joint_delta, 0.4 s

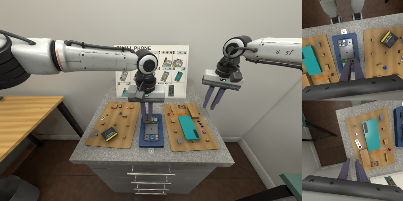R joints 114 41 -117 82 -70 82 -123, 532 -274 67, 0 1 -100, 36 93 1, 22. L joints 108 12 -107 84 109 -79 67, 472 17 42, 0 0 -100, 2 100 0, 12. Torso joints 310. Base. Head 0 40. Camera 155 0 418, 77 0 -64, 0 -100 0

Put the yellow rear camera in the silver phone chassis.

L495501496507489509501498 B500500500 E501500
